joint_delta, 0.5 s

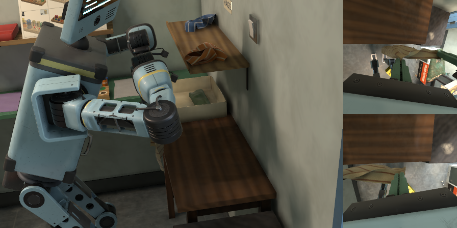R joints 114 39 -74 137 -89 100 87, 348 -129 254, 18 4 -98, 19 -98 0, 2. L joints 108 40 -68 138 -90 82 89, 338 62 268, 11 -42 -90, -18 -90 39, 2. Torso joints 432. Base. Camera 252 -1578 994, 8 89 -45, 99 -13 -8

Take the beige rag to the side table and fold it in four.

R500500500500500500500499 L500500500500500500500501 B500500500
